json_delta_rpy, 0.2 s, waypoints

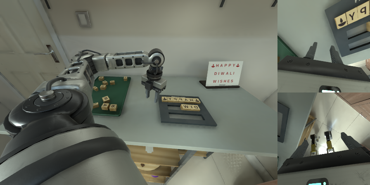R 387 -116 184, 0 0 -100, 0 -100 0, 110. L 380 321 68, 1 0 -100, 16 -99 0, 44. Base. Head 52 37. Camera 94 68 390, 49 63 -61, 79 -62 0

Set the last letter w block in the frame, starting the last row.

{"right": {"position": {"x": -0.1, "y": 0.0, "z": 0.1}}, "left": {"position": {"x": -39.9, "y": 41.4, "z": 0.0}, "rotation": {"roll": 0.4, "pitch": 0.3, "yaw": 16.0}}}
